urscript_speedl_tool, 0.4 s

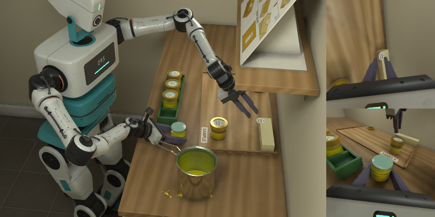R 53 1269 1446, 77 50 39, 45 0 -89, 67. L 363 1198 1507, 62 78 -8, 78 -62 -7, 26. Base. Camera 1290, -1 61 79, 100 1 0

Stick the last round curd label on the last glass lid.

speedl(in_tool([0.000, 0.000, 0.000, 0.00, 0.00, 0.00]), a=5) # right
rq_move(147) # right
speedl(in_tool([0.006, 0.007, 0.024, -0.03, 0.03, 0.03]), a=5) # left
rq_move(203) # left
set_base([0.000, 0.000, 0.000])
